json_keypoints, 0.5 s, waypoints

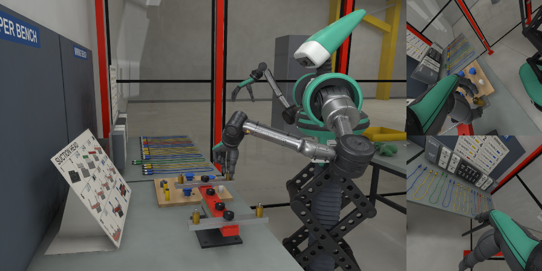R 377 -480 304, 0 0 -100, 100 0 0, 96, tips 15 -12 123, 21 106 124, 4 106 125, -13 107 122, -28 104 102. L 375 336 122, 1 -3 -100, -39 92 -3, 31, tips 15 -24 124, 23 -70 125, 6 -70 126, -10 -40 66, -21 -39 59. Base. Camera 279 1348 463, 18 -96 -20, -98 -18 1
{"right": {"points": [376.3, -480.0, 423.8, 318.7, -480.7, 303.7, 434.7, -480.2, 304.0], "thumb": [15.0, -12.0, 123.1], "index": [21.1, 105.7, 124.2], "middle": [4.0, 106.3, 125.3], "ring": [-12.5, 106.7, 121.6], "little": [-28.1, 104.4, 102.2]}, "left": {"points": [373.4, 340.1, 242.1, 365.0, 359.7, 121.3, 384.9, 313.1, 123.0], "thumb": [14.9, -24.2, 124.4], "index": [23.4, -69.9, 125.3], "middle": [6.0, -69.9, 125.5], "ring": [-9.7, -40.0, 65.9], "little": [-21.3, -38.7, 59.1]}, "base": [0.0, 0.0, 0.000]}

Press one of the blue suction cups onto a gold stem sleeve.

{"right": {"points": [376.3, -480.0, 423.8, 318.6, -480.8, 303.7, 434.6, -480.3, 304.0], "thumb": [14.9, -12.0, 123.1]}, "left": {"points": [411.6, 326.2, 284.7, 390.3, 353.0, 163.5, 437.9, 293.8, 165.9], "thumb": [14.9, -11.1, 124.1], "index": [23.4, -82.1, 125.3], "middle": [5.9, -82.1, 125.5], "ring": [-9.8, -40.3, 65.8], "little": [-21.0, -38.6, 58.8]}, "base": [-0.2, 0.1, 0.000]}
